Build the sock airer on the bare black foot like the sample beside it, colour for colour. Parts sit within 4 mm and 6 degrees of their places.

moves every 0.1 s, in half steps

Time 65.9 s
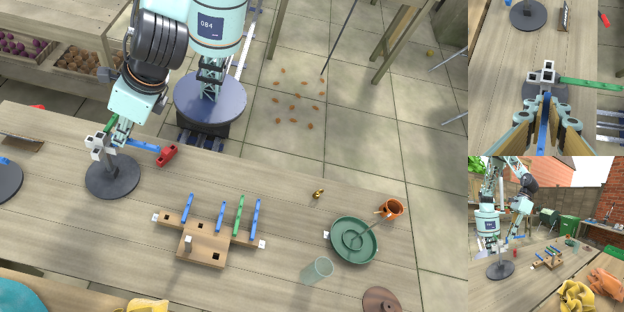C556 R443659365462593503519504598011e485523465

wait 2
R497508501
hold
R498506499
R500506496
hold
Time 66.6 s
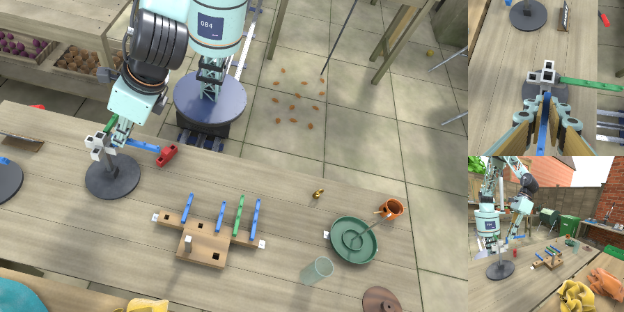C556 R443659365463593503519504598011e485523465

R497506496
hold
R497506496
R496506498
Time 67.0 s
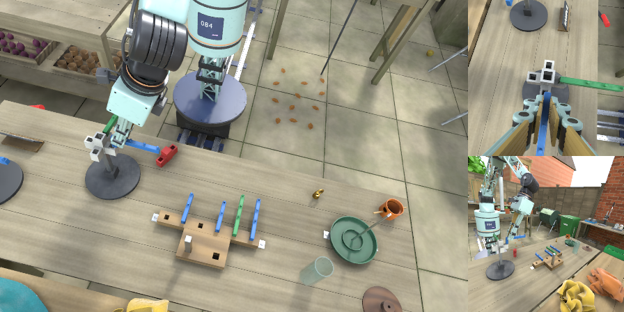C556 R443659364463593504519504598011e485524464

R496506500
R496506504
R496506504
hold
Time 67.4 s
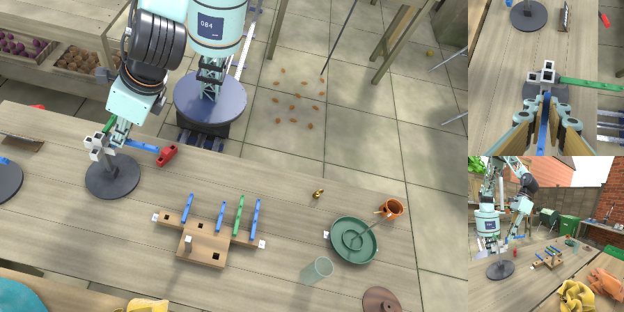C556 R443658365463593503519504598011e485523465

R496508503
R499508502
R502506501
R503506499500502500500
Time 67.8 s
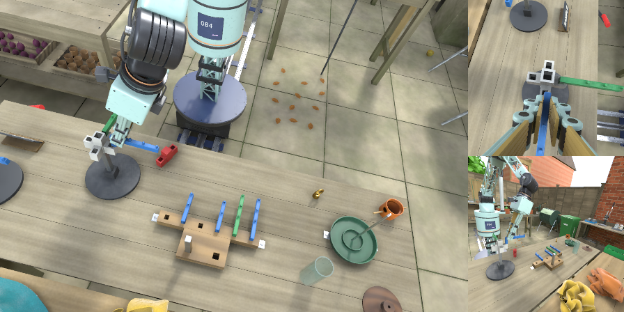C556 R443658365463593503519504598011e485523465

R500506500500504500500
R498506499501500498500
R497506501501494498500
R498506499
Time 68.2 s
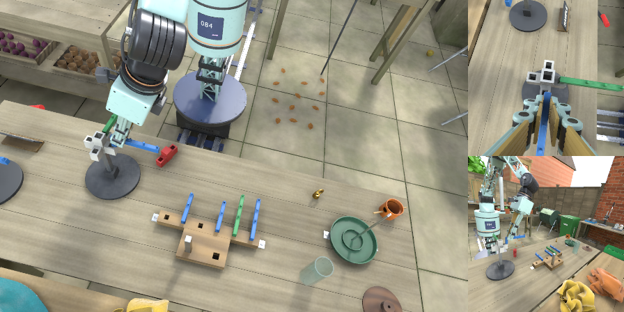C556 R443658365463593503519504598011e485523465

hold
R500508500500504500500
R499508502500506500500
R498506499
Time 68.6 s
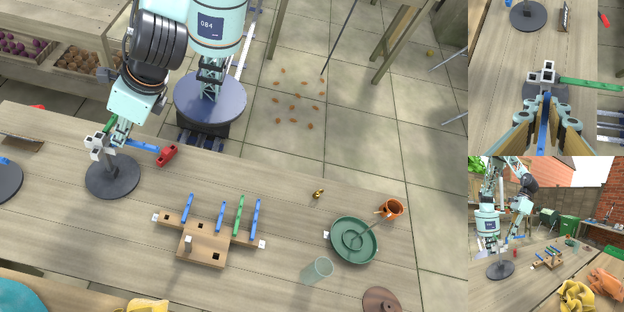C556 R443659365462592503520505598011e485523465

R498506499501496498500
R498506499501492498500
R498506499501496498500
R496506500500504500500
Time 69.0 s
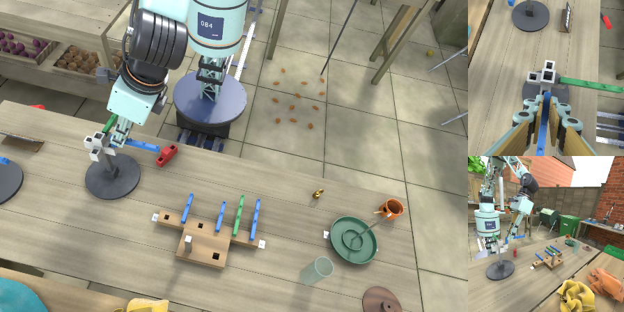C556 R443658365462593503517504598011e485523465

R497506501498508499500
hold
R499508502501498498500
R497506501501492498500
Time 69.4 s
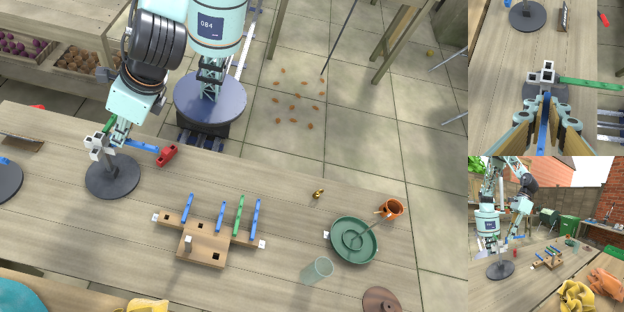C556 R443658365463593504520504598011e485523465

R497506501
R499506502500502500500
R502508501500508500500
hold
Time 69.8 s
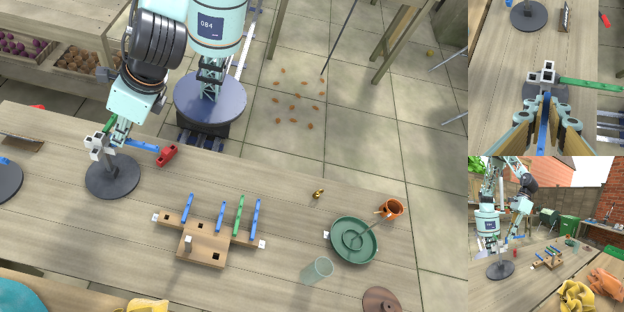C556 R443658365462593503520504598011e485523465

R500506500501500498500
R500506500501494498500
R498506499
R499506497500500500500
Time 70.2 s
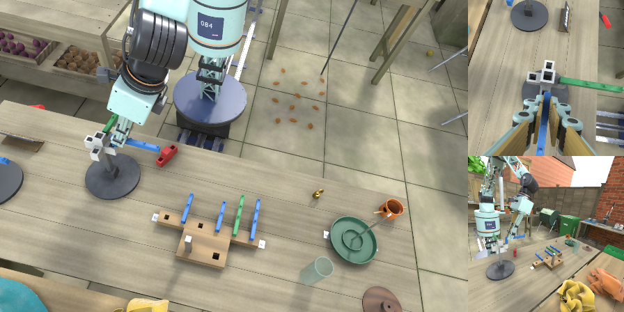C556 R443658365462593503518504598011e485523465

R499506497500506500500
hold
R496506498
R496506498499494497500
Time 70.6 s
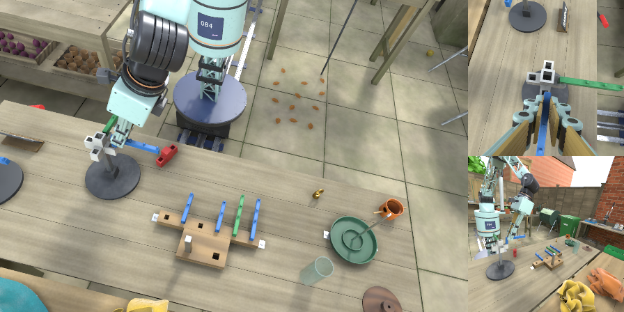C556 R443659365462592504520504598011e485524464

R497506501
R496506504
R496508503500504500500
R497506501500508500500
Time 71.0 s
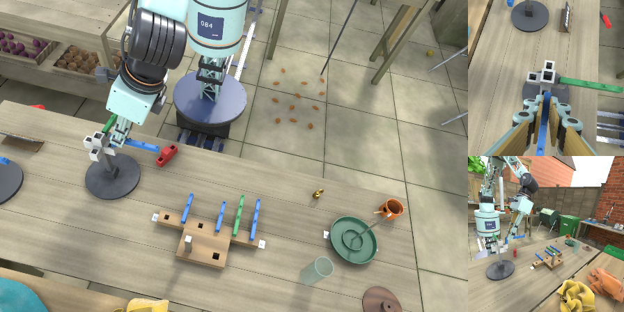C556 R443658365462593503519504598011e485523465

R498506499500504500500
R497506501501496498500
R498508504501492498500
R500506504
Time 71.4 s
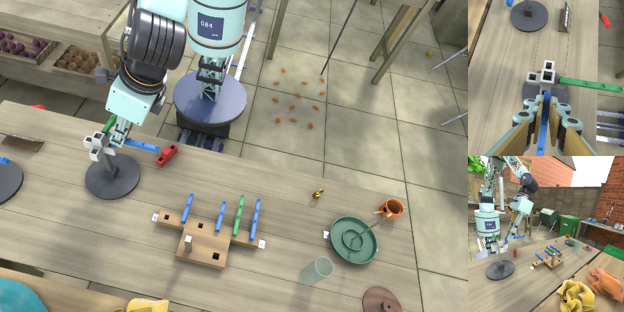C556 R442658365463593503518504598011e485523465

R501506503500504500500
R501508503500508500500
R502508501
R503506499501498498500
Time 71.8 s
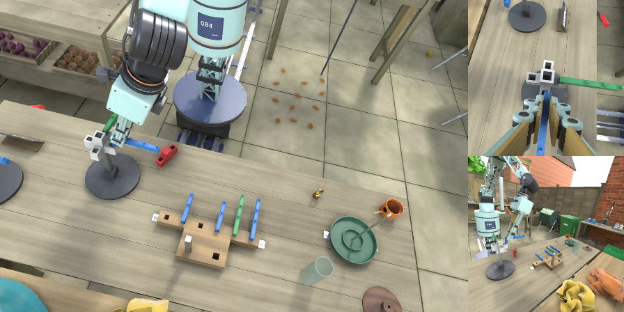C556 R443659365462592504520505598011e485523465

R501506498501494498500
hold
R499506497500500500500
R501506498500506500500
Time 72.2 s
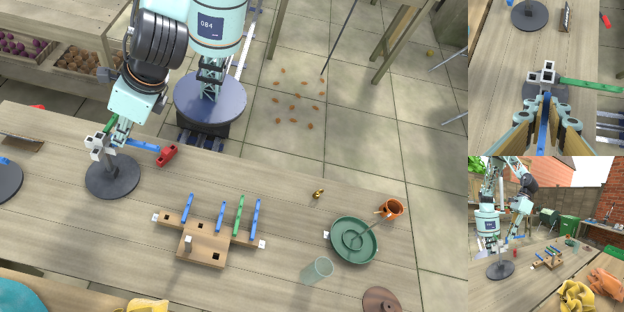C556 R443659365462593503518504598011e485523465

R499508497501506498500
R499506497499500497500
R498506499499496497500
hold
